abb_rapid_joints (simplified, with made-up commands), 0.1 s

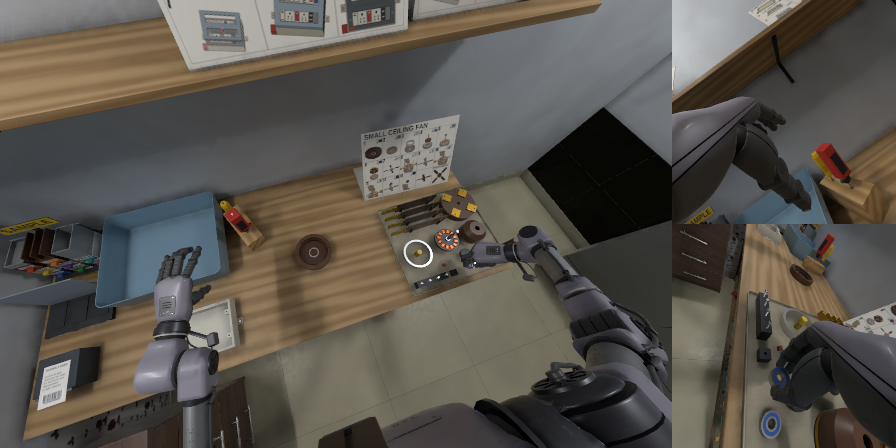R joints -12 54 61 103 -67 -103, 254 -580 59, -3 1 -100, 51 86 -1, 24, tips 14 26 124, 22 65 125, 5 65 125, -12 42 57, -27 39 52. L joints -25 17 131 12 -23 4, 448 280 328, 70 -13 -71, -70 12 -71, 96, tips 15 12 123, 26 -105 124, 5 -106 125, -16 -106 122, -40 -102 103. Torso joints 625. Base. Head -18 66. Camera 216 -18 915, 39 -13 -91, -31 -95 0
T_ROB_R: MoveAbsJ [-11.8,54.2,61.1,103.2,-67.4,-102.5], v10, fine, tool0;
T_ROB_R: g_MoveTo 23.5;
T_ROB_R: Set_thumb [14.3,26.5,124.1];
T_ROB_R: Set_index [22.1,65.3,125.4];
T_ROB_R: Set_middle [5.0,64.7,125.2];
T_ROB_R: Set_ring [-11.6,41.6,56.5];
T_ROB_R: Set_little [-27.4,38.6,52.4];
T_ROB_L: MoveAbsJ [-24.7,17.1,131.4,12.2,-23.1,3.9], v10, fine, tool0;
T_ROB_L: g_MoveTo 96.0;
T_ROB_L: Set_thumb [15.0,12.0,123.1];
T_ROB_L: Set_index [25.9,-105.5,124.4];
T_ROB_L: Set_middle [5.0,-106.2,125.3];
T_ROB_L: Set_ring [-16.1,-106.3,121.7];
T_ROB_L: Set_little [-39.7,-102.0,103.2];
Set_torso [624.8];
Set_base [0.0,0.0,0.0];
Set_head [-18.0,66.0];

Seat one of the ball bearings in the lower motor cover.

T_ROB_R: MoveAbsJ [-18.2,59.7,68.5,109.5,-64.0,-99.2], v300, fine, tool0;
T_ROB_R: g_MoveTo 8.7;
T_ROB_R: Set_thumb [17.3,41.5,121.1];
T_ROB_R: Set_index [21.1,56.8,123.2];
T_ROB_R: Set_middle [5.0,58.5,123.1];
T_ROB_R: Set_ring [-11.6,42.6,55.8];
T_ROB_R: Set_little [-27.4,39.5,51.6];
T_ROB_L: MoveAbsJ [-24.7,17.1,131.4,12.0,-23.1,4.0], v10, fine, tool0;
T_ROB_L: Set_thumb [15.0,11.9,123.1];
T_ROB_L: Set_index [25.9,-105.4,124.4];
Set_base [0.1,0.3,0.0];
Set_head [-17.9,66.0];
